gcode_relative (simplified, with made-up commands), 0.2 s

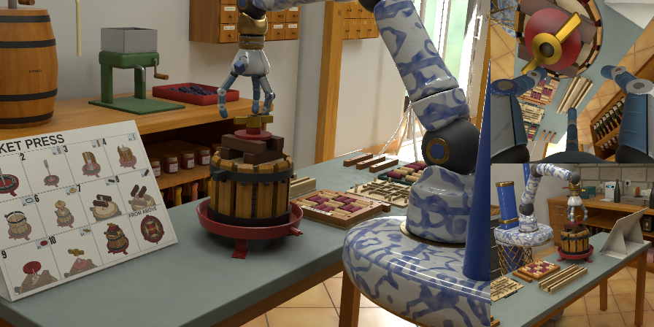R 569 -50 288, 0 -1 -100, 99 -16 0, 94, tips 0 -52 147, 49 29 147, -49 28 147. Base. Camera -353 1210 572, 57 -78 -25, -80 -60 4

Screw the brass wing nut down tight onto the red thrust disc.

G91 G1 X-19.5 Y22.0 Z-0.4 A0.1 B-0.2 C4.0 S97.8
M100 (thumb) 0.0 -1.6 -0.2
